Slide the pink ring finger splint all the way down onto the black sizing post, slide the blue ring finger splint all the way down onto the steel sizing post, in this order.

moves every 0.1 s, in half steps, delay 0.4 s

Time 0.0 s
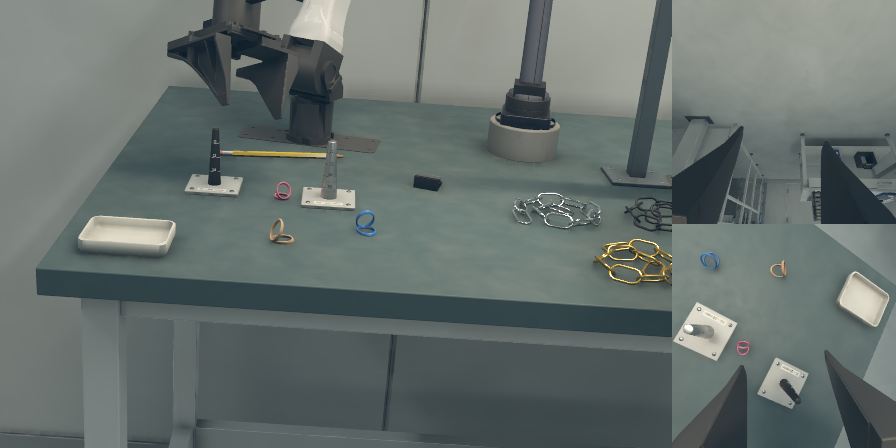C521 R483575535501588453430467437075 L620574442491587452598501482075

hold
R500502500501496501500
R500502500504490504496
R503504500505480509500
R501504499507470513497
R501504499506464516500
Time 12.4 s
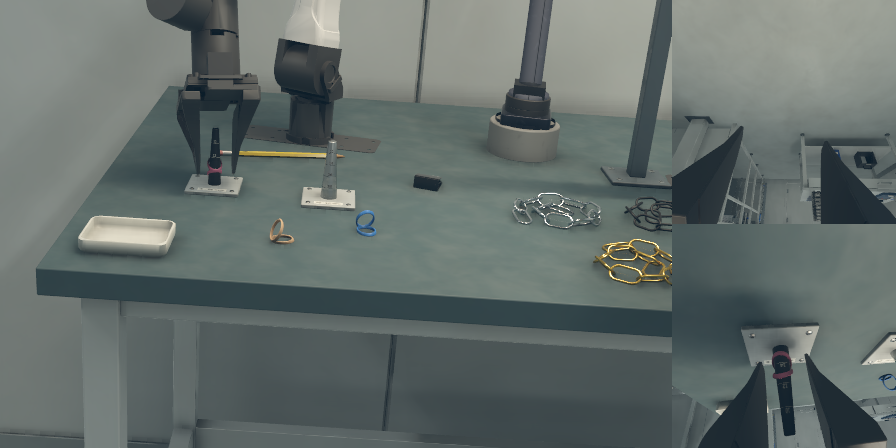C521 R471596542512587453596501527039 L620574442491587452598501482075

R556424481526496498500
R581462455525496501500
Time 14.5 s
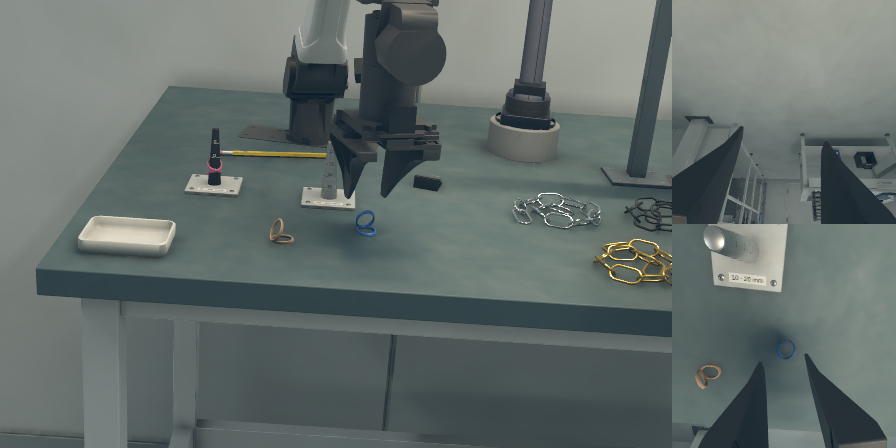C521 R516592516502600497593499536039 L620574442491587452598501482075

R504544504
R501536504
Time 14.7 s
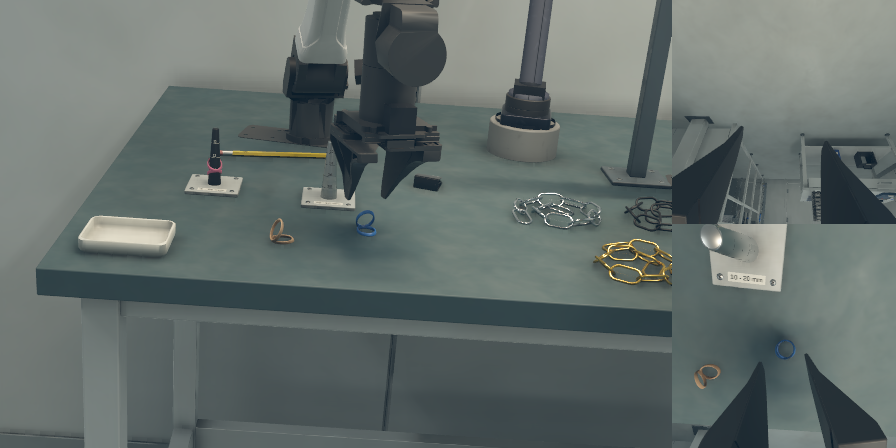C521 R516592515502600497593499536039 L620574442491587452598501482075

R500528506
R501522507
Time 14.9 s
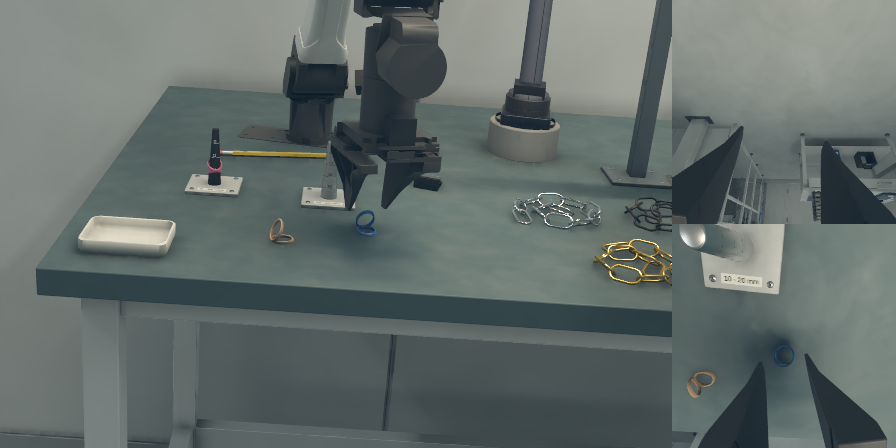C521 R516596515502600497594499535039 L620574442491587452598501482075

hold
hold
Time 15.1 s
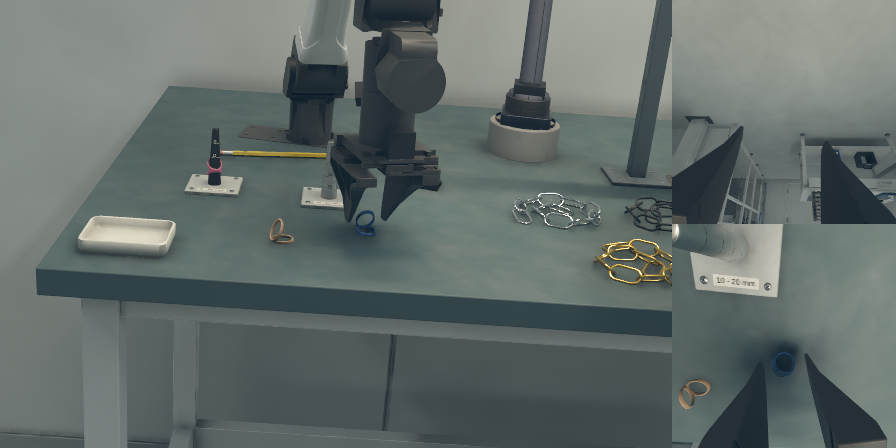C521 R517599515502600497594499535039 L620574442491587452598501482075

R501512504
hold
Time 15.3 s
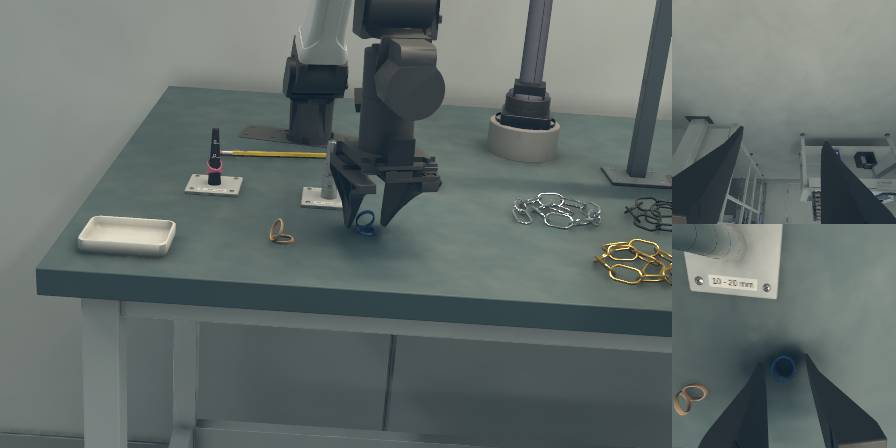C521 R517600515502600497594499535039 L620574442491587452598501482075

R501510504503500500487
R501506501
R501502501500500500485
hold
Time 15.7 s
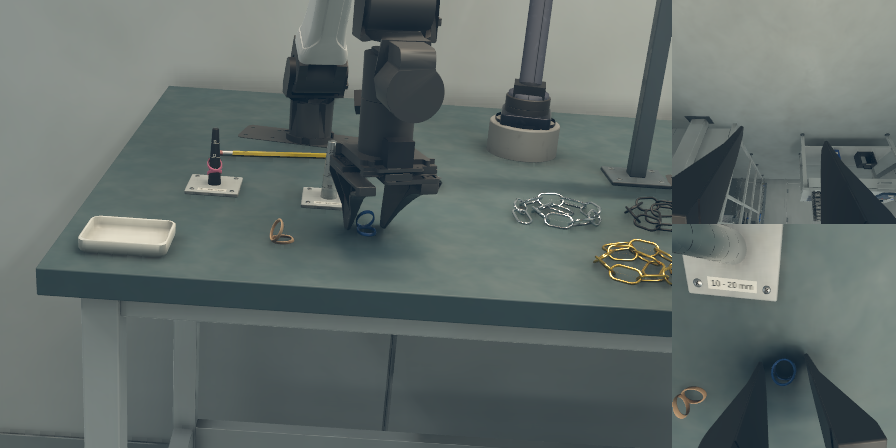C521 R517601516502600497594499535039 L620574442491587452598501482075

R503502500500500500495
hold
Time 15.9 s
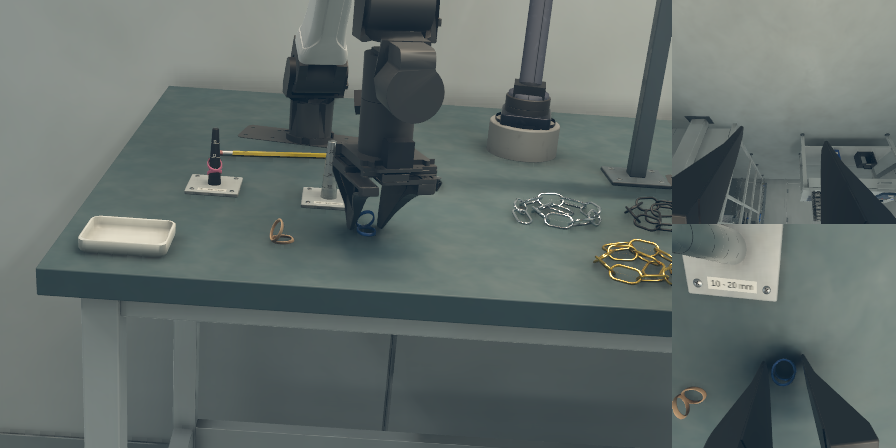C521 R516601516502600497594499535026 L620574442491587452598501482075

hold
R500492497497494503500
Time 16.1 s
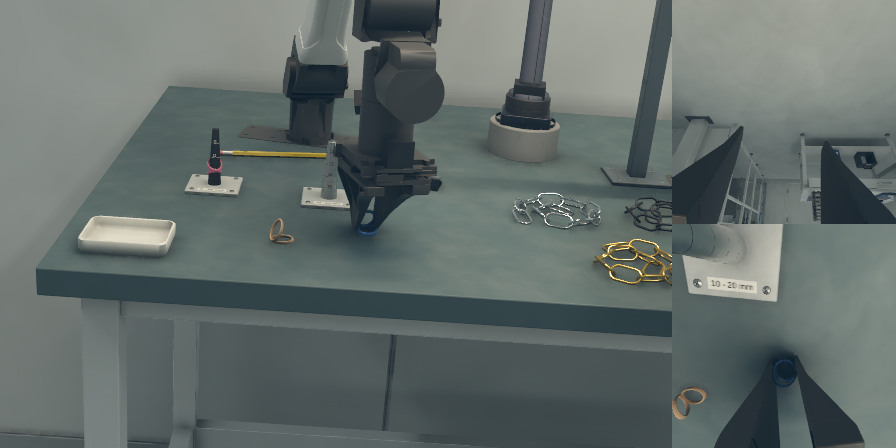C521 R516601516502600497594499535021 L620574442491587452598501482075

R500482494497486506500
R500472497498474510500
R501462499498466513500
R499458501497462514500
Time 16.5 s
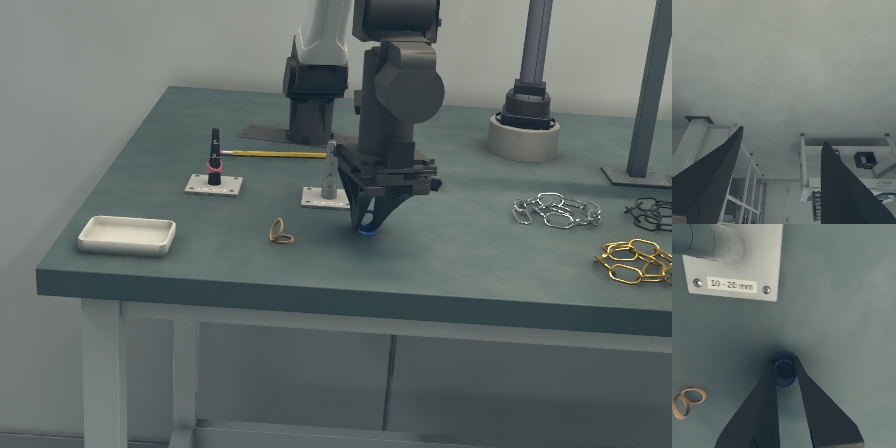C521 R517601516502600497594499535021 L620574442491587452598501482075

R496458504498460515500
R493460510501458516500
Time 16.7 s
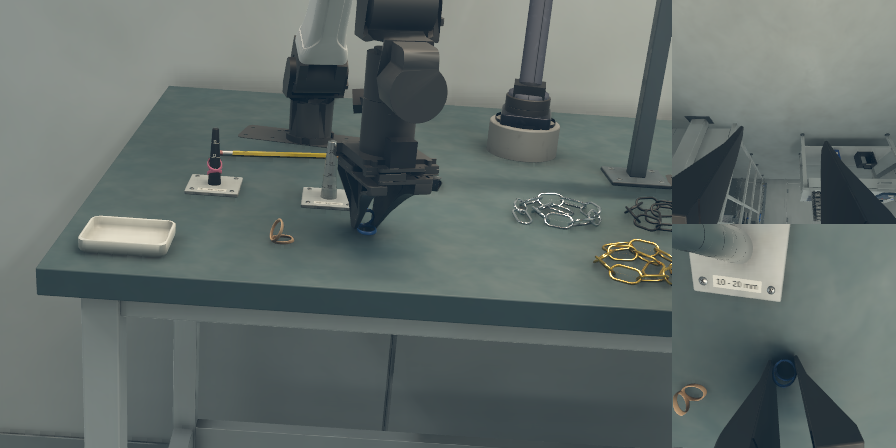C521 R516600516500600497592501540021 L620574442491587452598501482075

R491464514502458514500
R491464517502460514500
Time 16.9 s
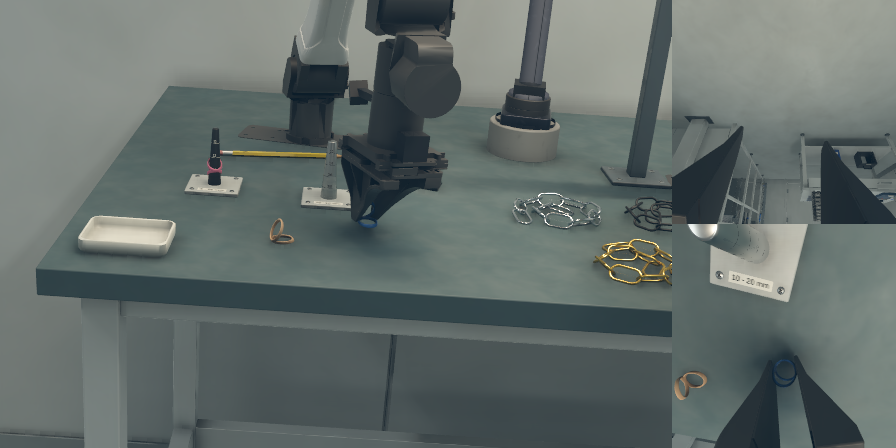C521 R516598517496600498586504550021 L620574442491587452598501482075

R489466518502460514500
R489470524504460516500
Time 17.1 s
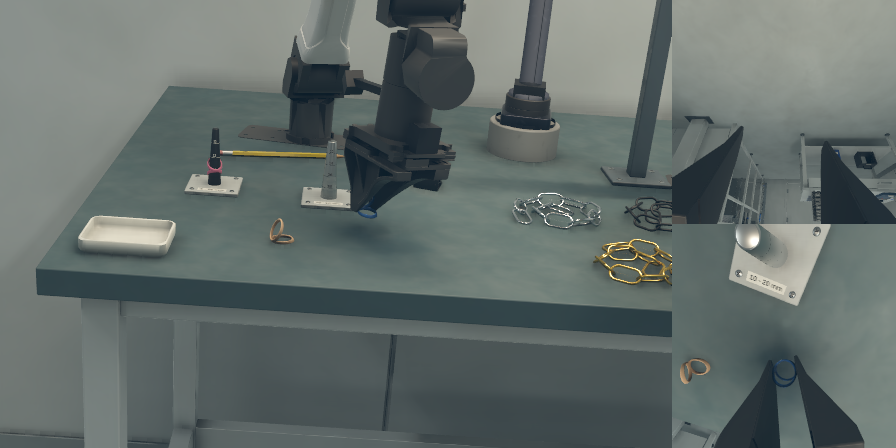C521 R515595518491600498579508561021 L620574442491587452598501482075

R486472526505460517500
R486472526505460517500
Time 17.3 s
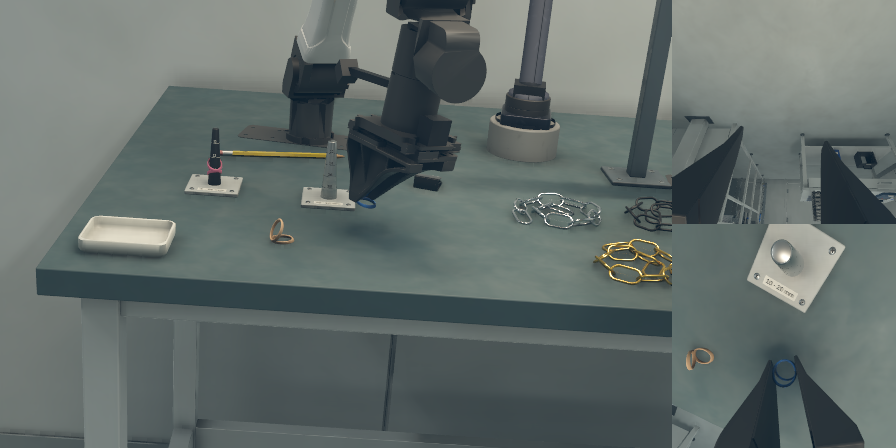C521 R515593519487599498570510571021 L620574442491587452598501482075

R485472525505460517500
R486472523506460516500
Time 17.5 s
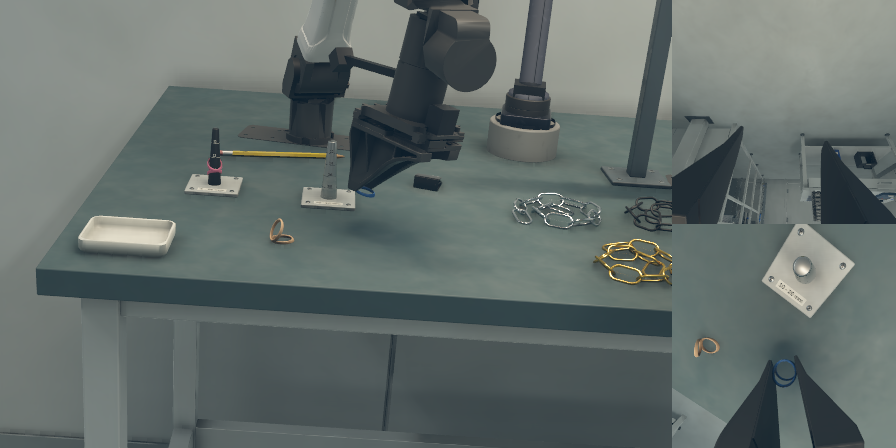C521 R514590520483599497560512579021 L620574442491587452598501482075

R486472523508460517500
R488474525508460517500
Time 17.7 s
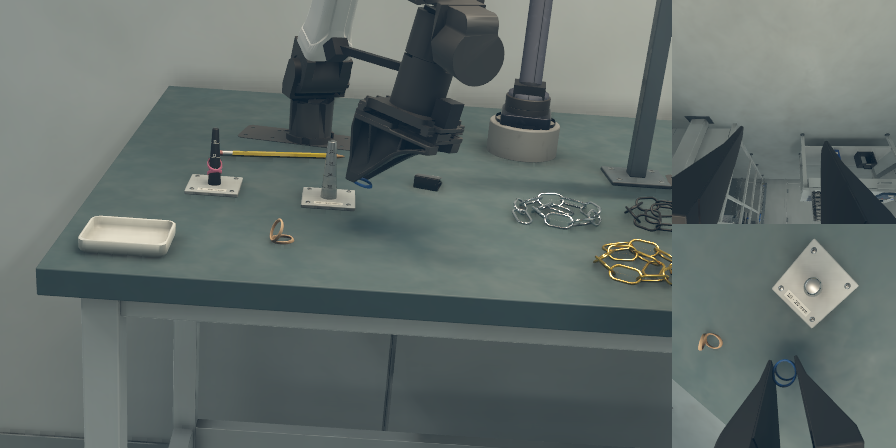C521 R513588522479598496549514586021 L620574442491587452598501482075

R486476526508460517500
R486476526508460517500
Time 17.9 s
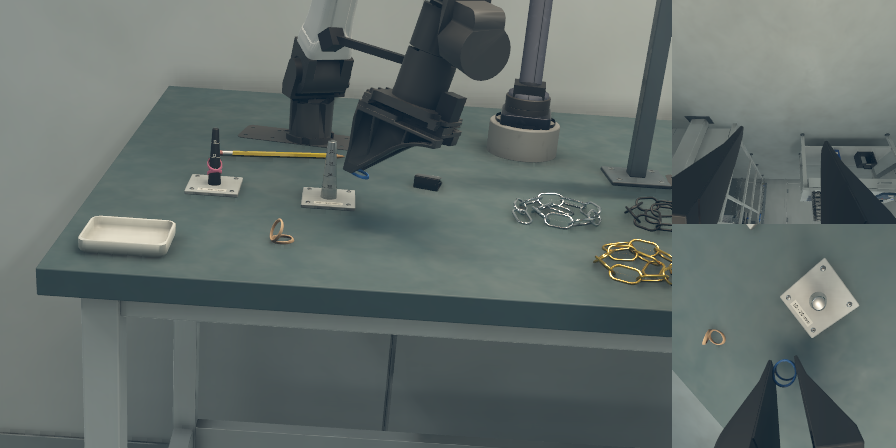C521 R512586524475597495537514592021 L620574442491587452598501482075

R485476528508460517500
R485478528508460517500
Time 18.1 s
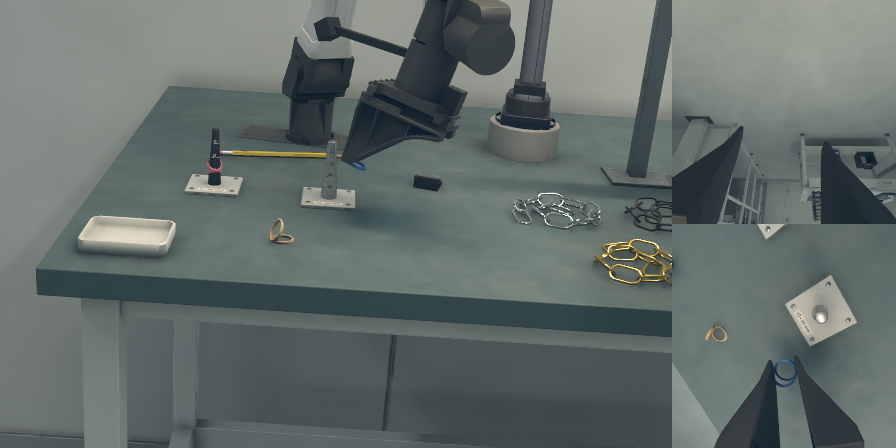C521 R511584526470595494525513596021 L620574442491587452598501482075

R485480528508460517500
R483480526509462519500
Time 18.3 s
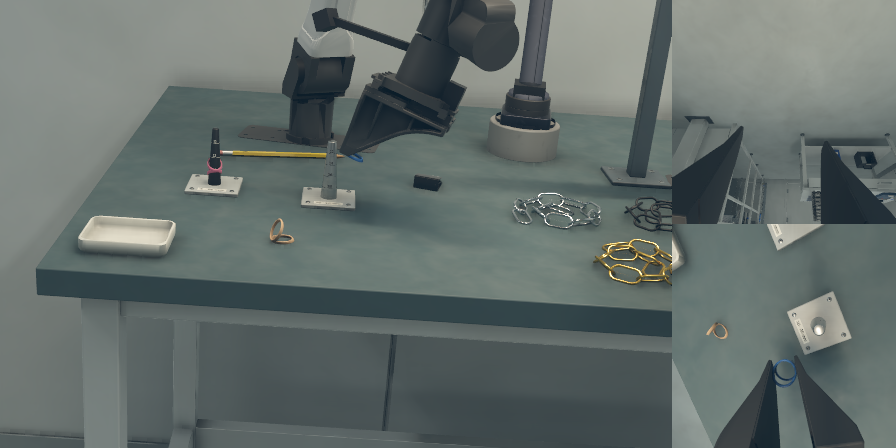C521 R510582528467594493512512599021 L620574442491587452598501482075

R483482526509462519500
R485486525509464519500
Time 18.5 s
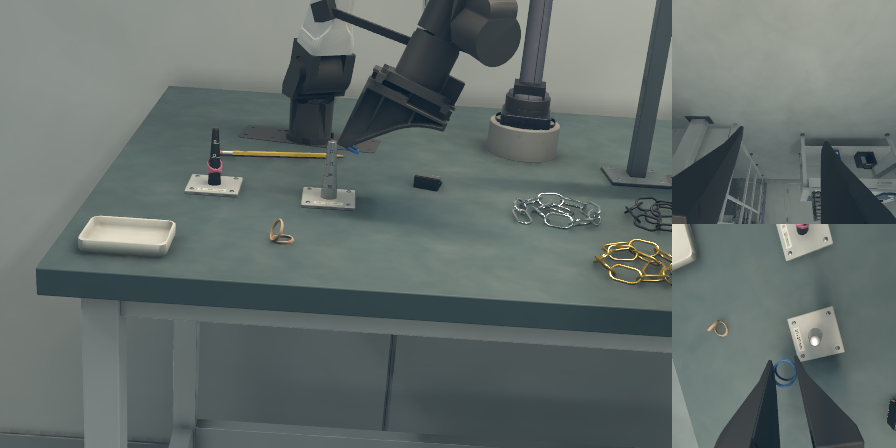C521 R509581530463592491499510600021 L620574442491587452598501482075

R486490523508468517500
R491494517505476512500
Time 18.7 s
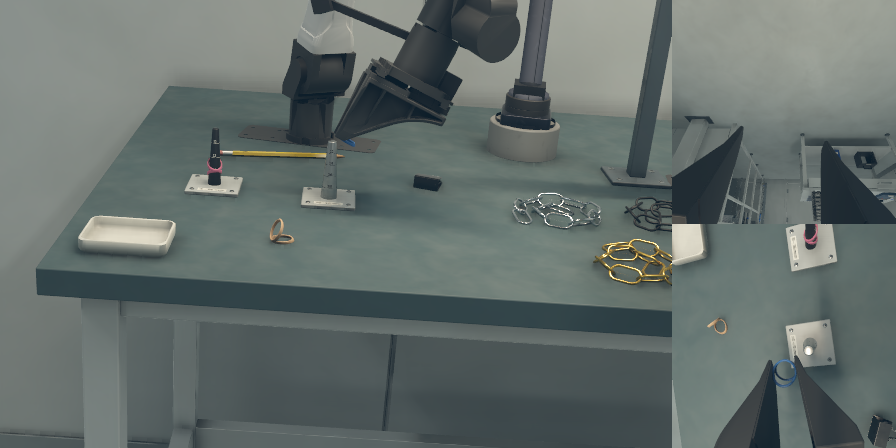C521 R508579532460591488487507599021 L620574442491587452598501482075

R494498508501484507500
hold
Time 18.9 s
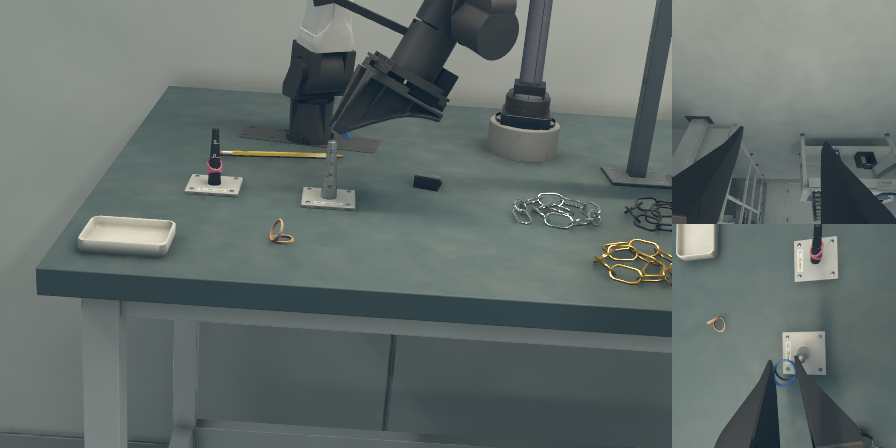C521 R506578534456589486475503597021 L620574442491587452598501482075

hold
R499498501
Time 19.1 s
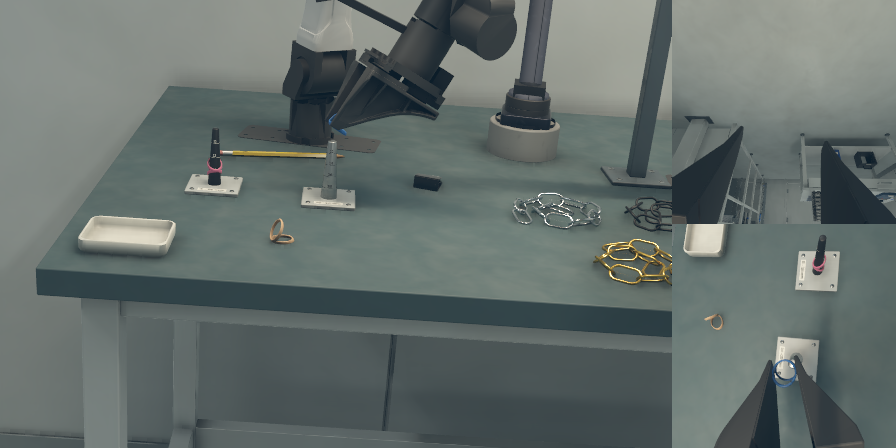C521 R505577536453587484466499594021 L620574442491587452598501482075

hold
hold
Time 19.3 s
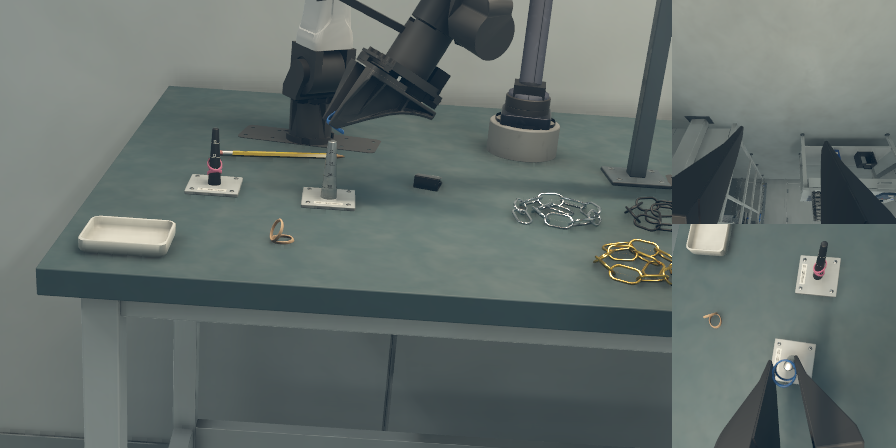C521 R505578537453587483462498593021 L620574442491587452598501482075

R497502500
R496510501499500499500
R496520501501500499500
R499528501503500500500
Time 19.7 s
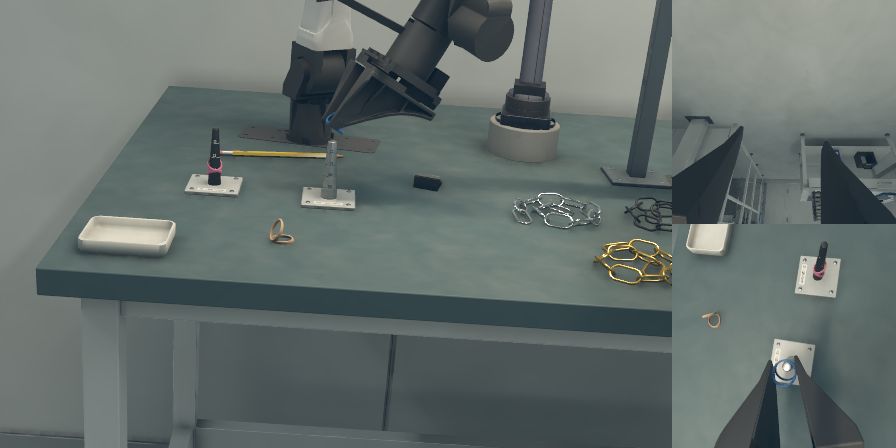C521 R505578537453586483462497593021 L620574442491587452598501482075

R497532503
R496534504
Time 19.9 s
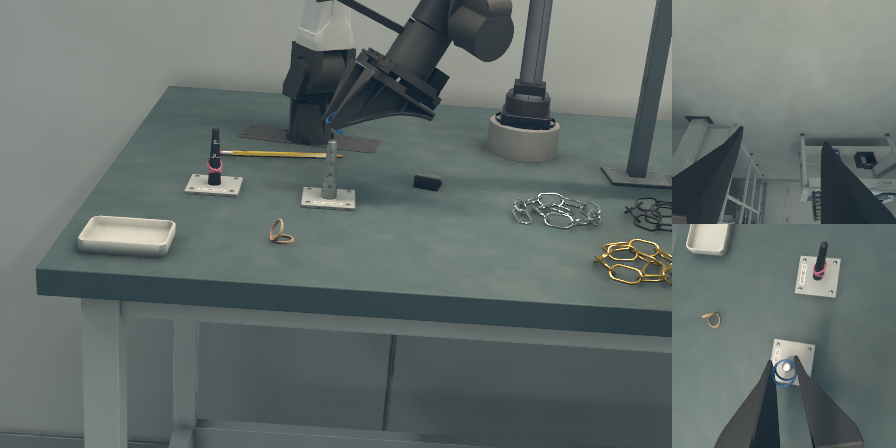C521 R505578537453586483462497593021 L620574442491587452598501482075

R496534504
R496536501
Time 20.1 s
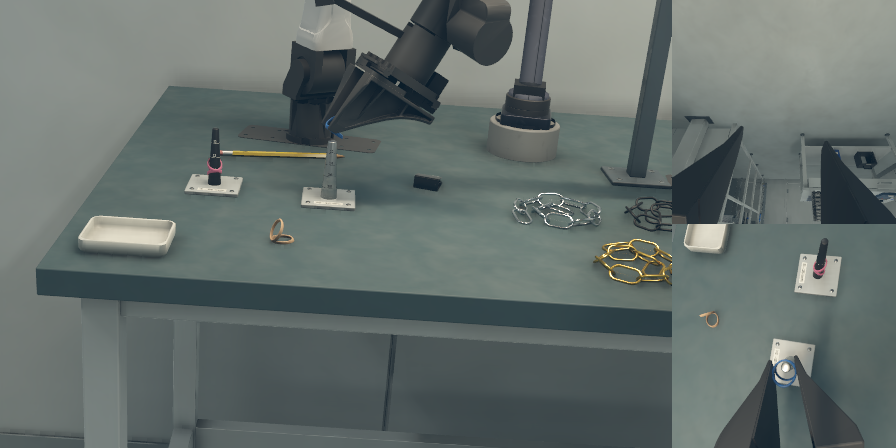C521 R505579537453587483462498593021 L620574442491587452598501482075

R496544501
R496550501
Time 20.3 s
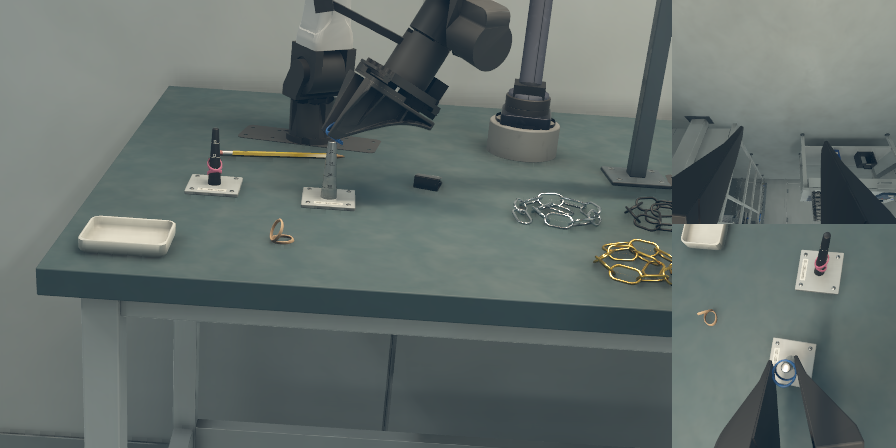C521 R505582537453587483462498593021 L620574442491587452598501482075

R496552504
R496550504
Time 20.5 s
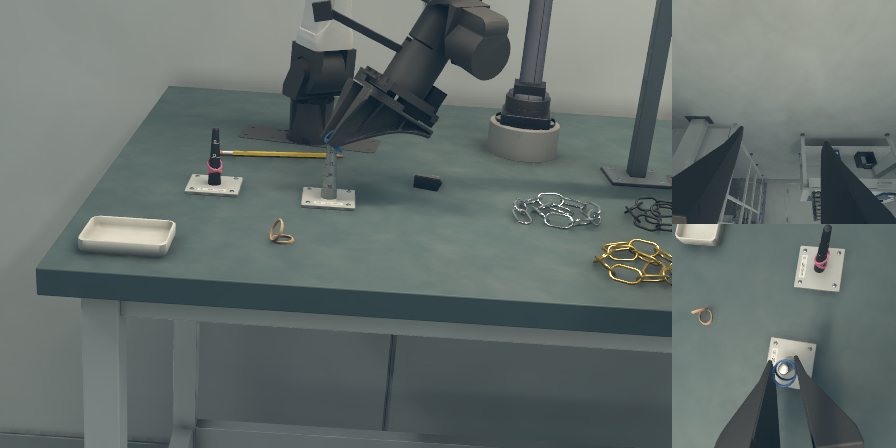C521 R505584537453587483462497593021 L620574442491587452598501482075

R494544503
R494540503
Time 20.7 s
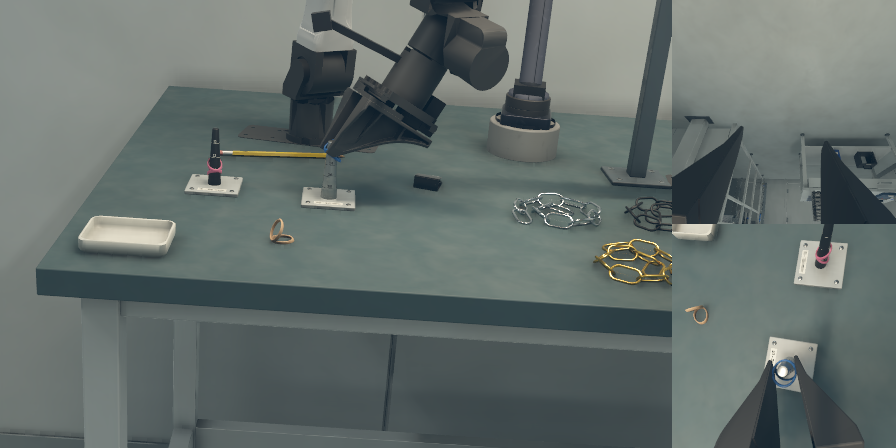C521 R504587537453587483462497593021 L620574442491587452598501482075

R496532504
R497534506504500502500
